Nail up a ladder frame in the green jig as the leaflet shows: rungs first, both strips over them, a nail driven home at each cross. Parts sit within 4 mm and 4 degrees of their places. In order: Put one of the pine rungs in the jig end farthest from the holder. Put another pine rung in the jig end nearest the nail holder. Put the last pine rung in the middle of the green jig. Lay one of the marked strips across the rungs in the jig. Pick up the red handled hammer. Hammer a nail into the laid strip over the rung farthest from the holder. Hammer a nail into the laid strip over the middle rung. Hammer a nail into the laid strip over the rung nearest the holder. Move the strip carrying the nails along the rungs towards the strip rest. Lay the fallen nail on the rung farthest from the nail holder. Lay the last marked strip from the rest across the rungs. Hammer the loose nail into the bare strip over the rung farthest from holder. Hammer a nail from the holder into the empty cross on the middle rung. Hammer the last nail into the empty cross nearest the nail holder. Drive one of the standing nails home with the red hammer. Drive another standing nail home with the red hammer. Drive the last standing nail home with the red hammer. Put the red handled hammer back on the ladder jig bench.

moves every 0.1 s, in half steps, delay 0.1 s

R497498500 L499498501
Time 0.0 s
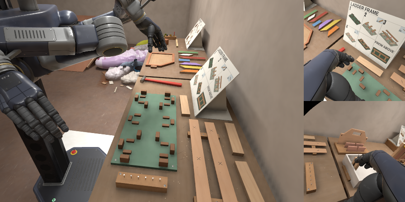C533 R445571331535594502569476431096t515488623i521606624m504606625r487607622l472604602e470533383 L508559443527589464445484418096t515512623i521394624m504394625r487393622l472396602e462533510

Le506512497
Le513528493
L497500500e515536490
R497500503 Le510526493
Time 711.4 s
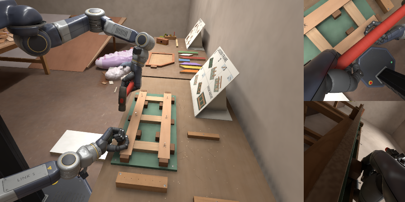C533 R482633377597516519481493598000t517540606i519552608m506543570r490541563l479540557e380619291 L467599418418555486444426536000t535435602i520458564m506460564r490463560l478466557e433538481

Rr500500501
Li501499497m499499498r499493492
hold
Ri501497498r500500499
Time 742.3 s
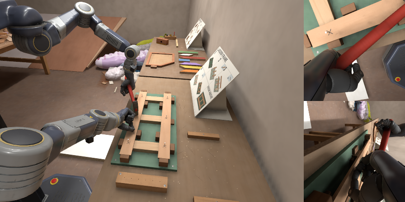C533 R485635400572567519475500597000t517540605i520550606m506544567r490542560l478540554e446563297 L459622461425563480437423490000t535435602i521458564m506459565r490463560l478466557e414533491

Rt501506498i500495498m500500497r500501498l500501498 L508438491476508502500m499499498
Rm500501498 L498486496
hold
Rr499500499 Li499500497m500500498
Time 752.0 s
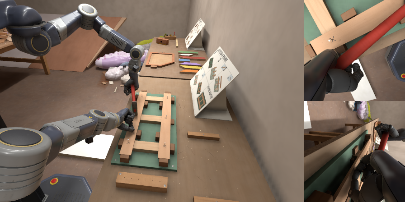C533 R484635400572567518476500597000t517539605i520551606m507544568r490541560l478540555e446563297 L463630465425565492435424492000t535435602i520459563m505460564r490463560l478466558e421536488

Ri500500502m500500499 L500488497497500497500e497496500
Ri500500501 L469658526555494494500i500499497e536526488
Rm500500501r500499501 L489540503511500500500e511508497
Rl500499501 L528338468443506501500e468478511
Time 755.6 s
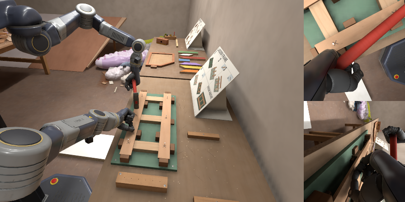C533 R484635400572567518476500597000t517539606i520551607m507544568r490542560l479541554e446563297 L463628465425565490435424493000t535435602i521458564m505460564r490463560l478466557e420537489

L521362478455504501500m500498499e472478509
Rt501503499i500499501l500500501 L489556509521498495500e513508495
Rt501506498i501497499l500499500 L472646523548496496500e532526489
Rt501507497i501495497m500501498r500500498l500500498 L503470491486504500500e496498502
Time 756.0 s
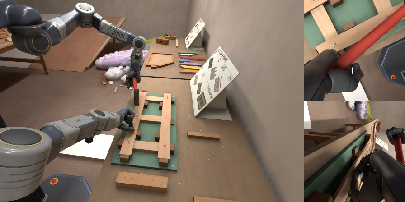C533 R484635400572567518476500597000t517539606i520551607m507544568r490542560l479541555e446563297 L464623464425565487435424497000t535435602i521458563m505460564r490463560l478466557e418536489

Rm500500497 L526340473445506503500e472478509
Rm500500497r500501497l501501498 L501488496497500497500l500493491e500498500
Ri499495498m500501497l500501498 L471656525555494494500e536526488
Ri499496498r500501498 L489538503511500500500e508506497
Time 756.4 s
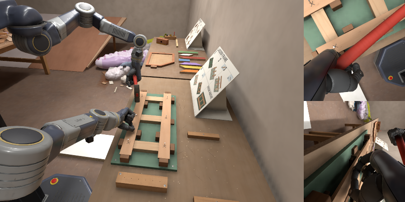C533 R485634400572567519476499597000t517540605i521550606m507544565r490542558l478541553e446563297 L465619463425564484435424502000t535435602i521458563m505459564r490463560l478466557e418535490

Rt501501499i499500500r500501498l500501499 L528340468443506501500m500500498e472478509
Rm500500501r500500501l501500501 L511426488476502499500e485488505
Rt501501500m500499503r500499502l501499502 L472640523549496495500r500493492e532526489
Rm500499504r500499503l501499503 L478596515531498499500e522520494
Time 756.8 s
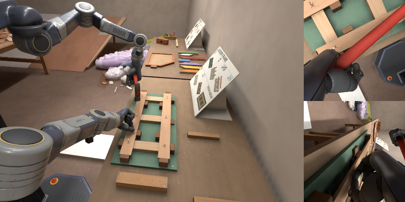C533 R484635400572567518476500597000t517539605i519551606m507545563r490543556l478542551e446563297 L466616462425563482435424505000t535435602i521458563m505460564r490463560l478466558e417534490

Rr500499502 L522374474455506501500e476482508
Rt501503499i501498500m500500502r500499502 L532304467435508501500l500493490e470472508
Rt501505498i501496499m499500500r499500500 L515384476458506498500e489490503
Rt501506497i501495498m500500498r500501498l500500498 L500468492484502499500m500499498
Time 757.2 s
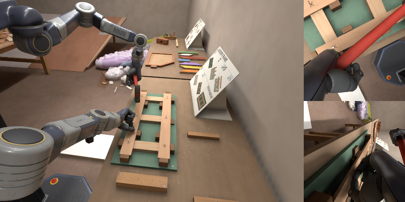C533 R485635400572567518475500597000t517539606i520551606m507544567r490541560l479541554e446563297 L467608460423560478436424513000t535435602i521458564m505460564r491463560l478466557e416533490

Rm500500497 Lr499493492
Rt501506498i500494498r500501497
Ri500495498m500501498l500501499 L494526503507498498500
Rm500501498l500501499 L474642525547492498500e520524497
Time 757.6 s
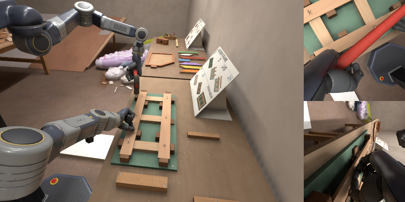C533 R485635400572567519475500597000t517540606i520550607m507544565r490542558l479541552e446563297 L467605460423559475437425518000t535435602i521458564m505460564r491463560l478466557e416533490

Rt501506497l500501499 L460710539571492498500e544536486
L490538507510500501500e508508497
Rt501501499i501499500r500501499 L528342471442506500500r499493493l499493490e468478511
Rm500500502r500500501l501499501 L508442491482502496500e485486505
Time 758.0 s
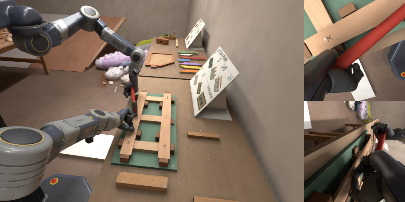C533 R484635400572567519475500597000t517540606i520550607m507545563r490543556l478542551e446563297 L463627464423562488438422496000t535435602i521458564m505460564r490463560l478466557e420537489

Rm500499503r500499502l501499502 L469646526551496493500e532526489
Ri500499499m500499504r500499503l501499503 L483574512523498499500e515514495
Rr500499502 L528354471446506501500e472480509
Rm500500502r500499502 L517404485470504499500r499493493e480484506
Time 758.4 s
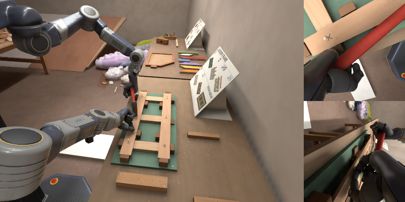C533 R485635400572567519475500597000t517539606i520550606m507544566r490542558l479541553e446563297 L463630465423563488437423495000t535435602i521458564m505460564r490463560l478466557e420537489

Ri500500501 L475620520544498495500e525520491
Rt500501499 L475608518535496498500l500493491
L519388477459504500500e478488509
L521374481459504500500i501499497r499493493l500493490e476478508
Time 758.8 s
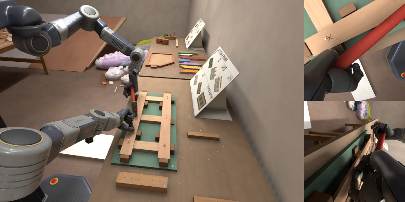C533 R485635400572567519475499597000t517539606i520550606m507544568r490541560l479541554e446563297 L463631465424564490437423494000t535435602i521458563m505460564r490463560l478466557e421537488

L485576510527500495500e517512494
L471634522544496498500e528524491
L511438486475502501500m500498499e489490503
L525354477452504501500
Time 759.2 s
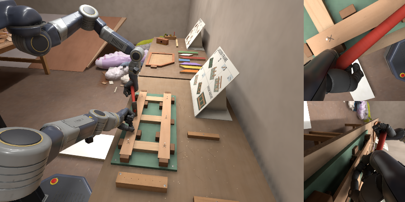C533 R484635400572567519475500597000t517539605i520550606m507544568r490541560l479541554e446563297 L462631465424564490436423493000t535435602i521459563m505460564r490463560l478466557e421537488

L494526503513500495500r499493492e508504497
L468646525551496496500i499498497e532526489
L500486494493502502500e499504501
L528342471445506503500e472478509
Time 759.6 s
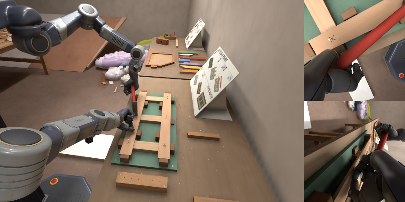C533 R484635400572567519476500597000t517539605i520550606m507544568r490541560l479541554e446563297 L462631465424564491436423492000t535435602i521458563m506459564r490463560l478466557e421536488

L501482496497500497500e497494500
L469654526554496496500e534526488
Rt501502500 L490534504508500500500i500499497m500500498e507508498
L529340470442506500500e471476511
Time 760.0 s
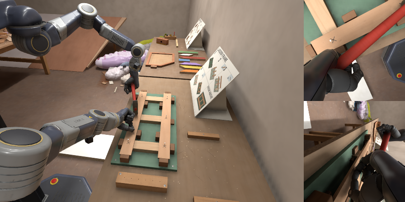C533 R484635400572567519476500597000t517539605i520551607m507544568r490541560l479541554e446563297 L462631465424564491437423491000t535435602i520458563m505459564r490463560l478466557e421536488

L510440490482502499500r500493492e489488503
L471646525551496496500e538528486
L482576510523498499500e515516495
L526354470448506500500r499493493e471480511
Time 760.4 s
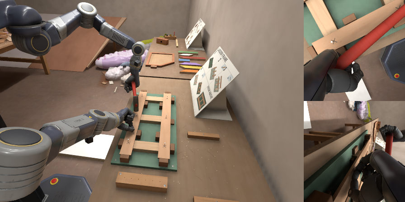C533 R484635400572567518476500597000t517539606i520551607m507544568r490541560l479541554e446563297 L462630465424564490437423492000t535435602i520458563m506460564r490463560l478466557e422536488

Rt500502499l500500501 L514404486470504499500e480482506
Rt501505498i500497500 L475622520544498495500e529522489
Rt501507497i500495498m500500498r500501498l500500499 L476610516535496498500e522522494
Rm500500497l500501498 L522388477458504501500i501499497e475486509
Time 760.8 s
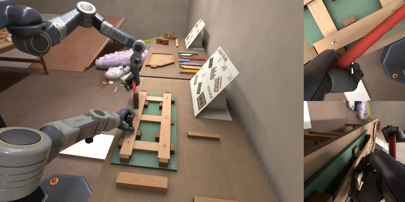C533 R484635400572566519476500597000t517539606i520551607m507544568r490541560l479541555e446563297 L463629465424564489437423493000t535435602i520458563m506460564r490463560l478466557e421535488

Rt501507497i501495498m500500497r500501497 L521376481458504501500e476480508
Rm500501497l500501498 L483578512527500495500m499499498e521514492
Rr500501498 L471634522544496498500e532524489
Rl500500498 L511436486476502499500e487492505
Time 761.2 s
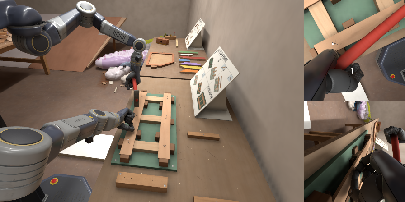C533 R484635400572566518476500597000t517540606i520550607m507544564r490542558l478542553e446563297 L463626465424563487437423497000t535435602i521458563m505460564r490463560l478466557e420534488

Rt500502499i499499500m500500499r499501498 L526354475452504501500i500498498e468478511
Rt500501499i499500500m500499501r500500501l501499501 L494528503511500497500e510502496
Rm500499503r500499502l501499502 L471648525551496496500m501499498
Rm500499504r500499503l501499503 L500488494493502502500
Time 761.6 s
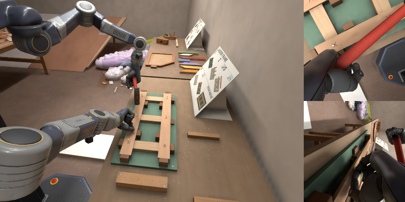C533 R484635400572567518475500597000t517539606i520550607m507545563r490543556l478541551e446563297 L464623464424563485436423500000t535435602i521458563m505460564r490463560l478466557e420533488

Rr500499502 L528342471445506503500i499498497e471480511
Ri500500501m500500502r500499502 L500482497497500497500e503490497
Rt501502500l500500501 L468652525555496494500e539524485
L489534503508500500500i500499497m500498499e507508498
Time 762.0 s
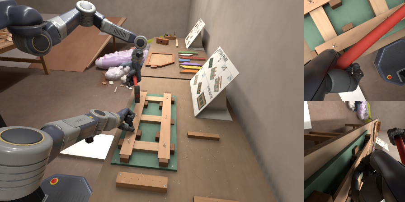C533 R484635400572567518476500597000t517539605i520551607m507544567r490542559l479540554e446563297 L465620463424562483436423502000t535435602i520458564m506460564r490463560l478466557e419533488

L529342470443506501500l500493491e468476511
Rt501503499i500499500m500500501 L508442491483502498500e487490505
Rt501505498i501497499m499500500 L471650525552496495500r499493492e538528486
Rt501506497i501495498m500500498r500501498l500501498 L475614518537498499500i501499497e528524491
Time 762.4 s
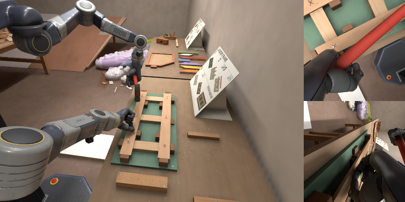C533 R484635400572567518475500597000t517539606i520551607m507544568r490541560l478540555e446563297 L465617463424562482436423505000t535435602i520458563m506459564r490463560l478466558e419532489

Rt501506497m500500497r500501497 L512432484475504501500e483488506
Rm500500497l500501498 L526334473445504503500e468474511
Ri500495498m500501498r500501498l500501498 L519382477459504500500i500499497l499494490e476506513
Rm500501498 L492536506511500497500m500500497e493532510
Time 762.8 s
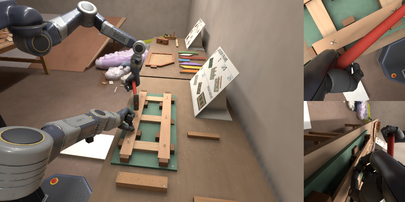C533 R485635400572567519475500597000t517540605i521550606m506544565r490542558l478541553e446563297 L465616462423560480438422507000t535435602i521458563m506459565r490463560l478466558e419532488

L471658528552494497500e527540495
Rt500501499i499499500m500501498r499501499l500500499 L475632520544496498500e532528489
Ri499500500m500500501r500500501l501499501 L511440486479502499500l500493490e487490505
Rm500499503r500499502l501499502 L533300462431506503500i500498498e468474511
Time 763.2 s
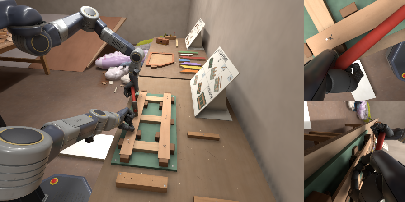C533 R484635400572567519475500597000t517540605i520550606m506545563r490543556l478542551e446563297 L462634466424564491436423491000t535435602i521459563m506460563r490464560l478466558e421538488

Rm500499504r500498503l501499503 L526338470445508500500l500493490e483480503
Rt501501500m500499503 L507440490476504499500
Rr500499502 L500490497
Rm500500501r500500501 Lr500493492
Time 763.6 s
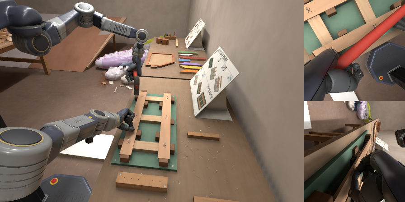C533 R484635400572567519475500597000t517539606i520550606m506544566r490541559l479541554e446563297 L467606460422557474438424518000t535435602i521458564m506460564r490463560l478466557e417534490

Ri500500501m500500501l500499501 Lm500499499
Rt501504499i501498500 L499494499497500497500
Rt501506497i501496498m500500499r500501499l500500499 L492534506510498496500
Rt501506497m500500497r500501498l501501498 L474654530551494493500e511524500
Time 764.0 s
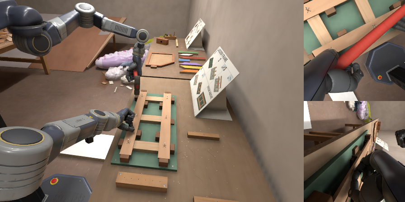C533 R484635400572567519475500597000t517539606i520550606m506544568r490541560l478540555e446563297 L467605460422557474439423518000t535435602i521458564m506460564r490463560l478466557e417534490

Rt501506497i500495498r500501497l501501498 L463702539566494491500m499499498e527528492
Rm500501497l500501498 L493516502501500493500e493504504
Rt501506498i500495498r500501498 L525342471443506498500r499493493e466480512
Rl500501499 L504464496490502496500e492494503
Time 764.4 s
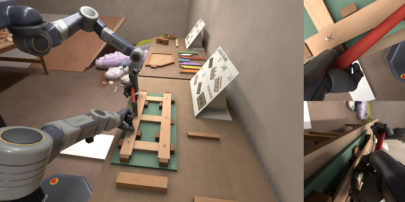C533 R485635400572567519475500597000t517540605i520550606m506544564r490542558l479541552e446563297 L463628465424564486436423498000t535435602i521458564m505460564r490463560l478466557e418537490

L471654528554496493500e532526489
Rt501501499i500499499m500501499r499500499l500500499 L486560509517500500500i500499497m501499499e511512497
Ri500499500m500500501r500499501l500499501 L528346468443506501500e472480509
Ri500500501m500499503r500499502l501499502 L515406484470502499500l500493490e482482505
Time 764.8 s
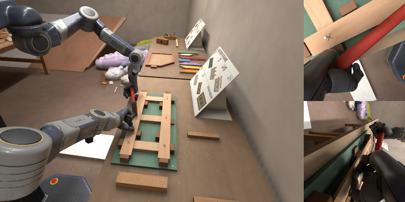C533 R484635400572567519475500597000t517540606i520550606m506545563r490543556l478542551e446563297 L463630465425565488435424497000t535435602i521458564m505460564r490463560l478466557e419538490

Ri500500501m500499504r500499503l501499503 L475624523545496493500m500499498e528520491
L475614520537498499500e522522494
Rm500500502 L516398477460506501500e483488506
Rt500501499r500500501l500500501 L522364477455504501500
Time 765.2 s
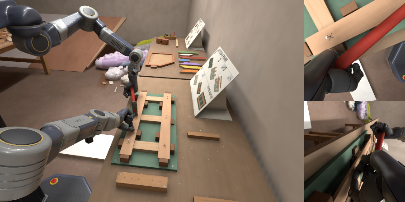C533 R484635400572567519475500597000t517539606i520550606m506544567r490542559l479541554e446563297 L462632466425565489435424495000t535435602i520458563m505460564r490463560l478466557e419538489

L489556509521498495500e513508495
L471646525548496496500e531526491
L503470491486502500500e492498503
L526340470446506501500e472478509
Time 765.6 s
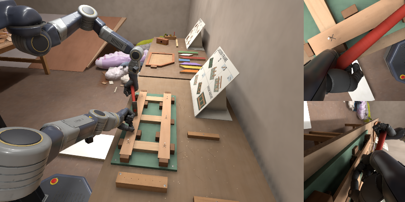C533 R484635400572567519475500597000t517539605i520550606m506544568r490542560l478541555e446563297 L462633466425566490435425494000t535435602i520459563m505460564r490463560l478466557e420538489

Ri500501501 L501486496498502496500l500493491e500498500
L471656528554496496500e536528488
L489540506510500501500e508506497
L528340468443506501500e469474509
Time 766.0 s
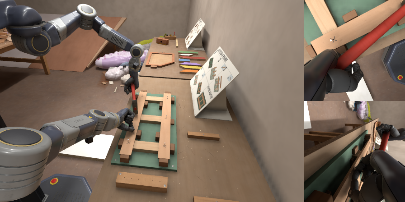C533 R484635400572567519476500597000t517539605i520551606m506544568r490542560l478541555e446563297 L462633466425566490435425493000t535435602i520458563m505460564r490463560l478466558e420537489

L511424488477502498500i501498497m500500498e485486505
L472640523549496495500e532526489
Rt501502500 L479598516531496499500e522520494
Ri500499500 L522376474455506501500e475484509
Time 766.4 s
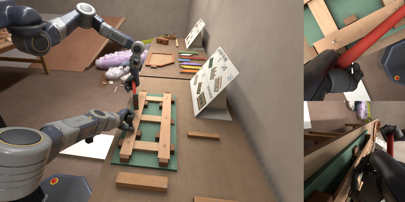C533 R484635400572567518476500597000t517539605i520551607m506544568r490542560l478541555e446563297 L463631466425565489435424494000t535435602i521458563m505460564r490463560l478466558e420537489

L519374480459504500500e476480508
L483580512530498495500e521514492
L472636523547496498500i499499497l499493490e531526491
L508446486477504501500e487494505
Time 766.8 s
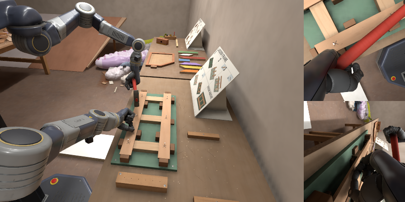C533 R484635400572566518476500597000t517539606i520551607m506544568r490542560l478541555e446563297 L463627465425565486435424497000t535435602i521458564m505460564r490463560l478466558e419535489

L523348473446506501500e472478509
Rt501504498i500498500 L497510500506500497500m500499498e504502498
Rt501506497i501496498m500500499r500500499l501500499 L471654528554494496500e541528486
Rt501506497i501495498m500500497r500500498l500500498 L494518500503500500500m500498499e504504498
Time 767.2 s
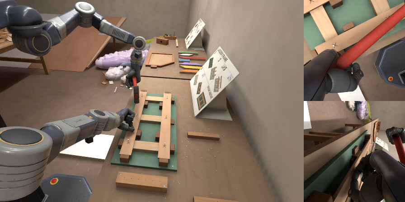C533 R484635400572567519475500597000t517539606i520551607m506544568r490542560l478541555e446563297 L464622464425564483435424502000t535435602i520458563m505460564r490463560l478466557e418535490

Rr500501497l500501498 L528338468443506501500l500493490e468478511
Rt501506498i499495499m500500497l500501498 L507444490484502499500e489490503
Ri499495498m500501498r500501498 L471648525552496495500e536526488
Rl500500499 L483576512523498499500e520514494
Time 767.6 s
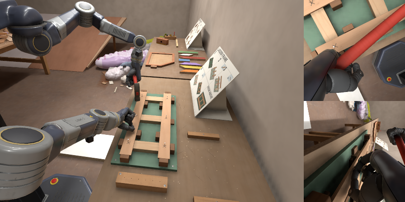C533 R484635400572567519476499597000t517540606i520550607m506544565r490543557l478541552e447563297 L465618463425563481435424506000t535435602i520458563m505460564r490463560l478466557e417534490

Rt501505498i501496498m500501498r500501498l500501499 L526356470446506501500i501499497e472480509
Rt500502499i500499500m500500499r500500499l500500499 L515400484467504499500e479486508
Ri501500500m500499502r500499502l501499501 L476614519541498495500e524520492
Rt501501499m500499504r500499503l501499503 L474626519541496498500e528522491
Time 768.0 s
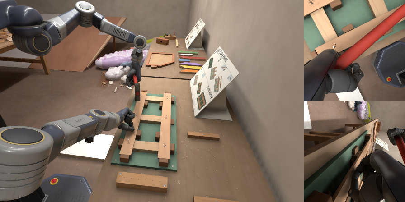C533 R484635400572567518475500597000t517540606i520550607m506545562r490543556l478542551e447563297 L466616463425563480435425508000t535435602i521458563m505459564r490463560l478466557e417533490

Rm500499504r500499503l501499503 L515416481469504501500e483490506
Rr500499502 L523350475449506501500i500498498e468478511
Ri499500501m500500502 L493526502510500496500e508502497
Rl500500501 L469660526555494497500e541530486
